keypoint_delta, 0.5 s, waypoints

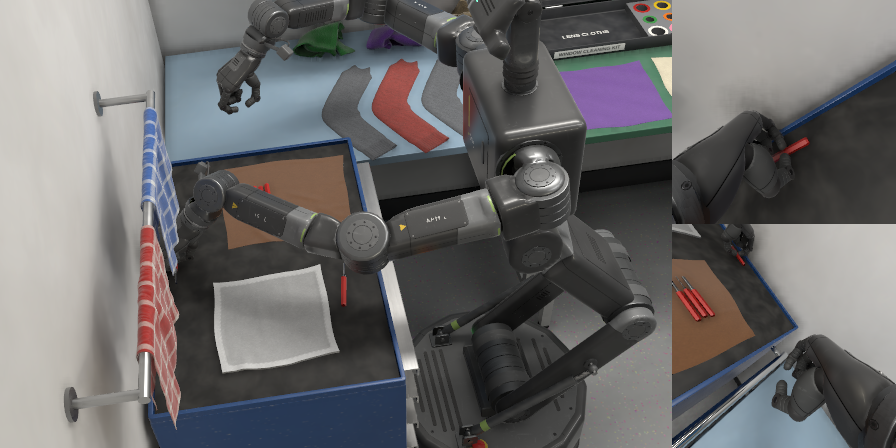R -293 1244 1585, 0 100 0, -84 0 -54, 8, tips 18 30 107, 18 64 108, 7 43 74, -9 40 65, -21 39 59. L -413 1317 1184, -6 100 -2, 97 7 23, 0, tips 18 -35 106, 19 -56 108, 7 -44 64, -10 -41 58, -22 -41 52. Base. Camera 2286, -4 72 70, 100 6 0

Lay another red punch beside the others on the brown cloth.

R500500500496500498504500503t500500500i500501500m500500500r500500500l500500500 L624472638509499502517502505t501496498i500504498m500500500r500499499l500500500 B500500500
